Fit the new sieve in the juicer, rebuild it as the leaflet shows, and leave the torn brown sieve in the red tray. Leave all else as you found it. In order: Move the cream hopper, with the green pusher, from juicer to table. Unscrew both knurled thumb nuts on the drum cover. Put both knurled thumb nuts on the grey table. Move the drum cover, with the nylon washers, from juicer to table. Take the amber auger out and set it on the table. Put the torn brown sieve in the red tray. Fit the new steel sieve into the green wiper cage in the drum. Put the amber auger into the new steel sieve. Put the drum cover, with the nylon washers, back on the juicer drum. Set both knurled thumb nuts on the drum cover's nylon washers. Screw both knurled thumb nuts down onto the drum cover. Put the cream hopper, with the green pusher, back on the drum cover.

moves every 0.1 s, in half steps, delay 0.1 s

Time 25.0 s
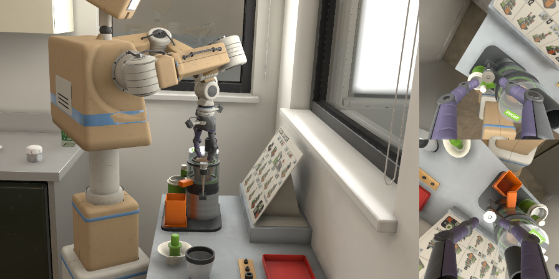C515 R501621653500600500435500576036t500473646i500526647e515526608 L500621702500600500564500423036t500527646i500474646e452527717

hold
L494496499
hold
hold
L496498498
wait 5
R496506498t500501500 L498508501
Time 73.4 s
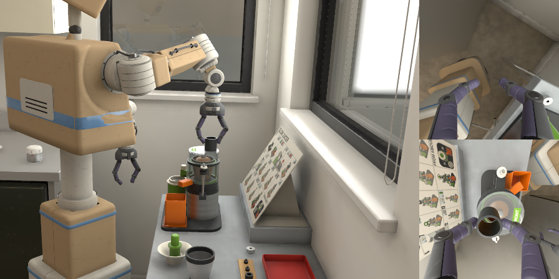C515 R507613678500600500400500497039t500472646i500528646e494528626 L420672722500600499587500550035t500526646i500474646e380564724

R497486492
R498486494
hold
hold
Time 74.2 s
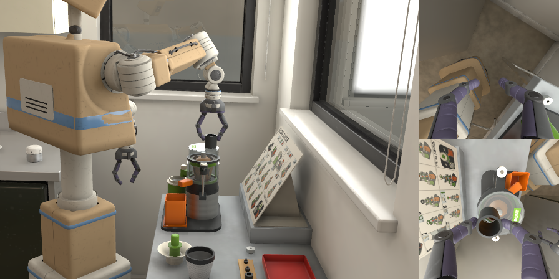C515 R507610678500600500400500497039t500472646i500528646e494526625 L420672722500600500587500550035t500526646i500474646e380564724

R497480495
R497480495
R498478494
R498476494
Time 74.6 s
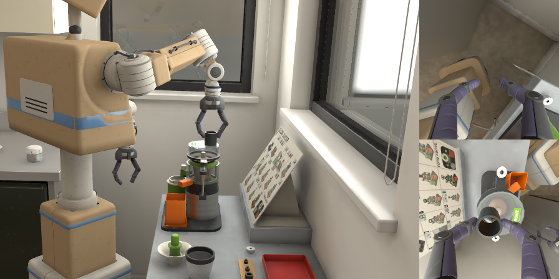C515 R507607678500600500400500497039t500472646i500528646e493524625 L420672722500600500587500550035t500526646i500474646e380564724

R498468494
R497460492
R489462484500496500500
R476470473500488500500e513464476
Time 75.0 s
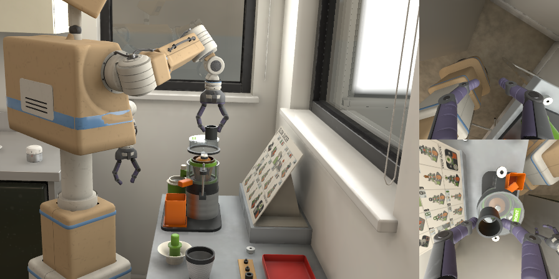C515 R507601678500600500400500497039t500472646i500528646e492521625 L420672722500600499587500550035t500526646i500474646e380564724

R463476458498480501500e525462463
R451478441498472501500e531458454
R446486430501466502500e534460447
R447498425500464503500e533474450
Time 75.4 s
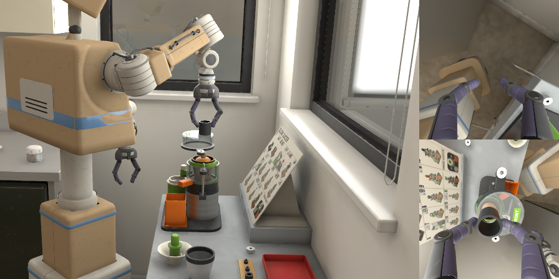C515 R500595670501600500401501483039t500472646i500528646e498511616 L420672722500600499587500550035t500526646i500474646e380564724

R454512420500462503500e534490454
R462526422498462501500
R472540422498462501500
R482550425498462501500e538532471
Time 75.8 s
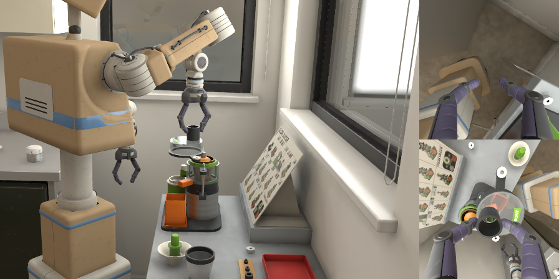C515 R490598654501600500410501457039t500472646i500528646e506508605 L420672721500600499587500550035t500526646i500474646e380564724

R493564427500462503500
R503574432498464501500
R513584435498466501500
R519588443500466500500
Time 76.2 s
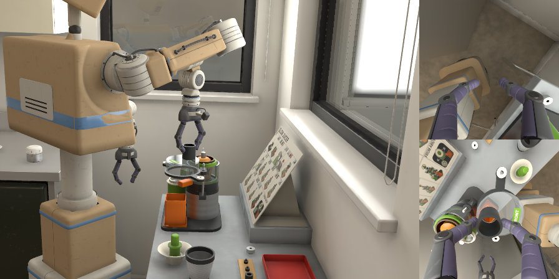C515 R489612639500600500426500433039t500472646i500528646e514516599 L420672721500600500587500550035t500526646i500474646e381564724

R526590450500468500500
R531590457500472500500
R532594463500474500500e524580468
R534592469500476500500e517588466 Le503504498
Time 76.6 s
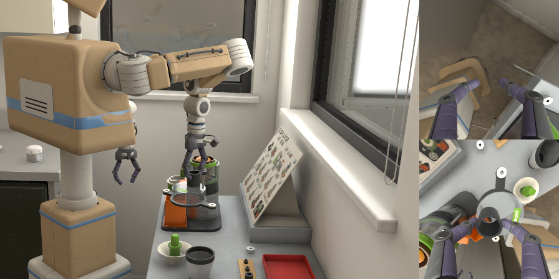C515 R495636627500600500446499416039t500472646i500528646e521535592 L420672721500600500587500550035t500526646i500474646e380564724

R534596471502476499500e512588465
R532594475502476499500e503576476
R526580484502482499500e496558491
R518566490502488499500e492552496
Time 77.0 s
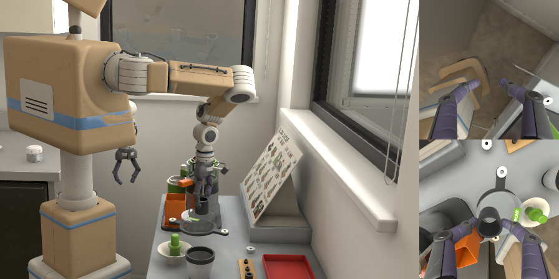C515 R502655622499600500459499409039t500472646i500528646e523548587 L420672721500600500587500550035t500526646i500474646e380564724

R509546496e493546493
R502528499500498500500e493532497
R499516498
R497508500
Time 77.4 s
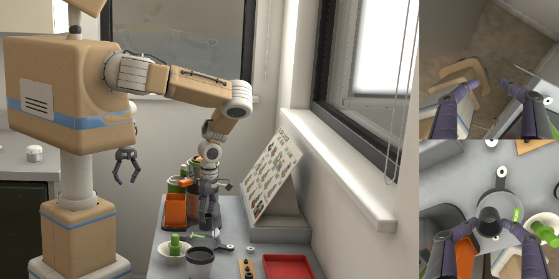C515 R505667621499600499465499406039t500472646i500528646e521559586 L420672721500600500587500550035t500526646i500474646e380564724

R497502500
hold
hold
hold
R498496501
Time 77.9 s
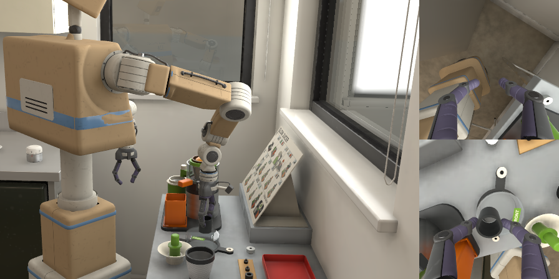C515 R505668621500600500465500406039t500472646i500528646e521559586 L420672721500600500587500550035t500526646i500474646e380564724

R498496504
hold
hold
hold
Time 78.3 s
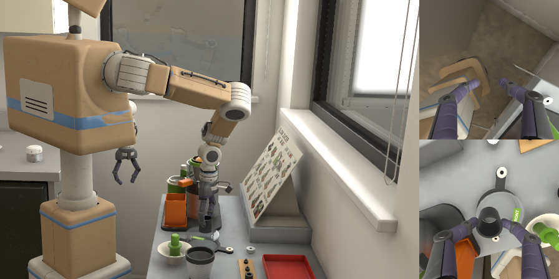C515 R505668621500600500465500406042t500471646i500529647e521559586 L420672721500600500587500550035t500526646i500474646e380564724

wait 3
Rt500507498i500488497
Rt500499500i500499500
Rt500498500i500502500
Rt500496500i500504500
Rt500494500i500506500
hold
Ri500503500
hold
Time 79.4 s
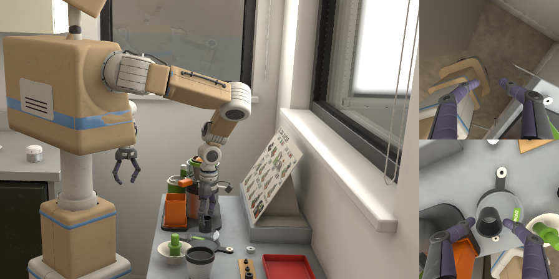C515 R505668621499600500465500406052t500465646i500534647e521559586 L420672721500600500587500550035t500526646i500474646e380564724

hold
hold
R497486500
R497468500
R498444501502502499500
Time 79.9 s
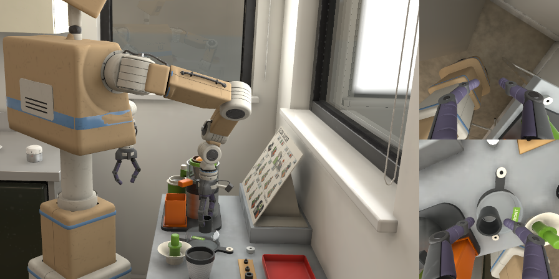C515 R505665622500600500465500406054t500464646i500535647e522557586 L420672721500600500587500550035t500526646i500474646e380564724

R498424501500506500500
R498408511500514500500
R496402522499526498500
R495406535497536500500t500512500i500488500
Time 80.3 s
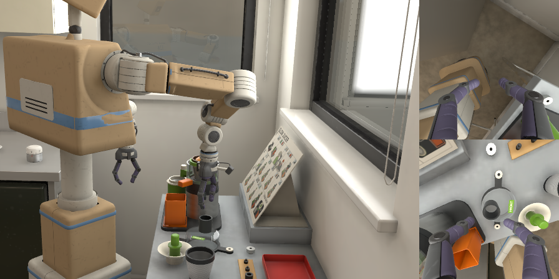C515 R505649623500600501458501409054t500464646i500535647e524549583 L420672721500600500587500550035t500526646i500474646e380564724

R494410548498542501500t500503500i500496500e494446536
R494418558498544501500t500507499i500488498
R493424566500544500500t500505500i500495500e479450554
R491432575500546500500t500505500i500495500e470452565
